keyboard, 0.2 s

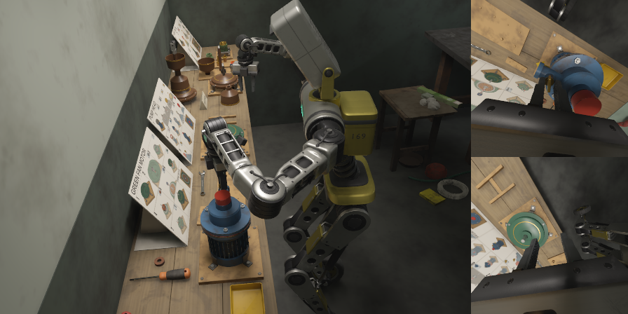R -9 782 1654, 0 100 0, 96 0 -26, 44. L -107 810 1017, 0 100 0, 28 0 -96, 18. Base. Camera 1064, -5 57 82, 100 8 0

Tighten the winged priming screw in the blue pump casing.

L> r28 s2 z40
